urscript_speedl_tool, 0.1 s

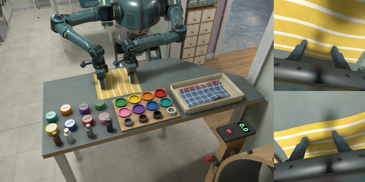R -221 802 963, -1 100 0, -27 -1 96, 66. L -55 806 1010, 0 100 1, -26 0 96, 66. Base. Camera 822, -2 67 74, 100 2 0

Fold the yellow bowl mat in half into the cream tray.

speedl(in_tool([0.000, 0.000, 0.021, 0.00, 0.00, 0.00]), a=5) # right
rq_move(102) # right
speedl(in_tool([0.000, 0.000, 0.015, 0.00, 0.00, 0.00]), a=5) # left
rq_move(102) # left
set_base([0.000, 0.000, 0.00])
